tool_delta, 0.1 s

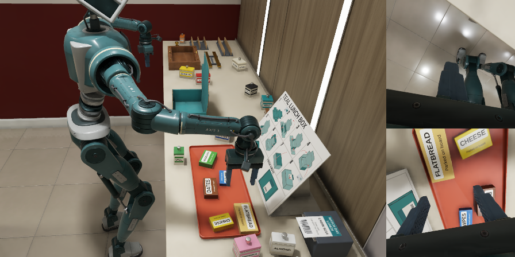R 172 725 768, -2 100 -1, -100 -2 -10, 70. L -241 707 1683, 1 100 0, 40 0 -92, 0. Base. Camera 1678, 1 56 83, 100 -2 0

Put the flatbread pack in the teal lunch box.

R519490535500500501500 L500500500 B500500500
